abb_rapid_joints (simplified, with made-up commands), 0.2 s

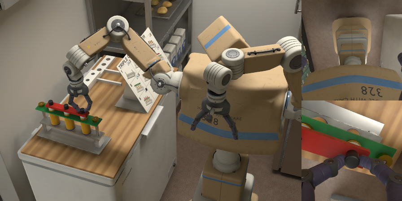R joints 26 134 -53 100 -63 35 -25, 109 -654 228, 0 0 -100, -25 97 0, 14, tips 0 -15 145, 0 15 146. L joints 167 -14 -126 77 -28 83 -63, 284 -10 434, 0 0 -100, 0 -100 0, 126, tips 0 75 146, 0 -74 147. Torso joints 541. Base. Camera 1286 194 1390, -72 -31 -63, -36 93 -5
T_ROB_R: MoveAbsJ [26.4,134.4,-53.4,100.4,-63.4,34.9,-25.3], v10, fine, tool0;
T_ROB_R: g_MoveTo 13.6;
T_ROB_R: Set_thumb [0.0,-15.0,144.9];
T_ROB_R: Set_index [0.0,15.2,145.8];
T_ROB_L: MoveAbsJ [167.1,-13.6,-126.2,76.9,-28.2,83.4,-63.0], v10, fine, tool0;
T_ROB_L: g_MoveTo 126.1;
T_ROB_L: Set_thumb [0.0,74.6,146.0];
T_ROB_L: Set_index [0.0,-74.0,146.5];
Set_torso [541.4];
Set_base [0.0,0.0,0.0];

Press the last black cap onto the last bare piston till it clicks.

T_ROB_R: MoveAbsJ [26.9,133.8,-54.0,100.9,-63.0,33.9,-24.9], v30, fine, tool0;
T_ROB_R: g_MoveTo 0.0;
T_ROB_R: Set_thumb [0.0,15.8,125.8];
T_ROB_R: Set_index [0.0,-29.8,114.1];
Set_base [0.2,0.1,0.0];
